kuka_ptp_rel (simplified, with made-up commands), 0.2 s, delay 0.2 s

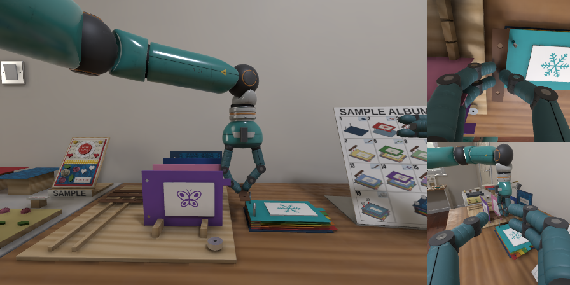R joints 90 22 1 28 108 -99 4, 636 -15 213, -21 98 0, 98 21 0, 26, tips 0 -22 146, 12 21 146, -12 21 146. L joints 105 66 -80 79 -83 83 -21, 597 275 79, 0 -1 -100, 55 -84 1, 3, tips 0 9 144, 12 -12 146, -12 -11 146. Torso joints 400. Base. Head 36 4. Camera 173 53 213, 81 58 -8, 58 -81 0

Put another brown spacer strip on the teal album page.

R: PTP_REL {A1 -0.10, A2 -0.03, A3 0.00, A4 0.27, A5 -0.01, A6 0.08, A7 0.15}
R: GRIP(26.0)
L: PTP_REL {A1 0.13, A2 -2.00, A3 -0.21, A4 -1.52, A5 -0.66, A6 -0.07, A7 -0.01}
L: GRIP(0.0)
